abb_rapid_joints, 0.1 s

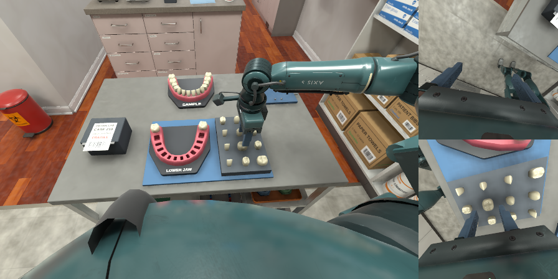R joints 78 58 -93 111 -101 80 -20, 414 -253 955, 0 0 -100, 96 -27 0, 47. L joints -3 110 7 107 110 -88 19, 366 443 1153, 0 0 -100, 0 -100 0, 110. Torso joints 486. Base. Head -20 52. Camera 100 -26 1407, 58 -21 -79, -34 -94 0
T_ROB_R: MoveAbsJ [77.7,57.7,-93.4,111.0,-101.0,79.8,-20.2], vmax, fine, tool0;
T_ROB_R: g_MoveTo 46.7;
T_ROB_L: MoveAbsJ [-2.7,109.6,6.8,107.2,109.8,-87.8,18.6], vmax, fine, tool0;
T_ROB_L: g_MoveTo 110.0;
Set_torso [485.7];
Set_base [0.0,0.0,0.0];
Set_head [-19.7,51.7];

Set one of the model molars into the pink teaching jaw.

T_ROB_R: MoveAbsJ [77.4,57.5,-93.5,110.7,-101.3,79.4,-19.9], vmax, fine, tool0;
T_ROB_R: g_MoveTo 44.9;
Set_base [0.0,-0.1,0.0];
